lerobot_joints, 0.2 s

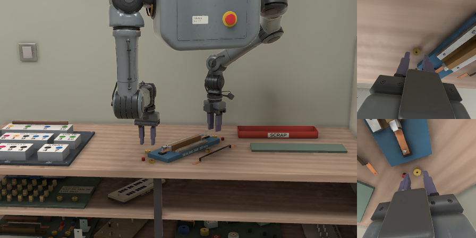R joints 65 26 -106 69 -57 -12 15, 483 -191 51, -1 0 -100, 88 48 -1, 36. L joints -8 3 -19 98 -1 -89 -4, 360 134 52, 0 0 -100, -41 -91 0, 36. Torso joints 635. Base. Camera -1661 488 713, 94 -23 -27, -24 -97 -1
{"right_j1.pos": 64.8, "right_j2.pos": 25.8, "right_j3.pos": -105.9, "right_j4.pos": 69.2, "right_j5.pos": -57.3, "right_j6.pos": -11.6, "right_j7.pos": 14.8, "right_grip.pos": 38, "left_j1.pos": -8.2, "left_j2.pos": 2.9, "left_j3.pos": -19.2, "left_j4.pos": 97.8, "left_j5.pos": -0.7, "left_j6.pos": -89.0, "left_j7.pos": -4.5, "left_grip.pos": 38, "t1.pos": 634.9, "forward.pos": 0.0, "left.pos": 0.0, "turn_left.pos": 0.0}

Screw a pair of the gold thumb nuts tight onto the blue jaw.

{"right_j1.pos": 64.3, "right_j2.pos": 25.4, "right_j3.pos": -106.2, "right_j4.pos": 68.6, "right_j5.pos": -56.4, "right_j6.pos": -12.0, "right_j7.pos": 14.1, "right_grip.pos": 38, "left_j1.pos": -7.9, "left_j2.pos": 3.3, "left_j3.pos": -19.7, "left_j4.pos": 96.7, "left_j5.pos": -0.5, "left_j6.pos": -88.1, "left_j7.pos": -4.1, "left_grip.pos": 38, "t1.pos": 635.0, "forward.pos": 0.2, "left.pos": -0.1, "turn_left.pos": 0.0}
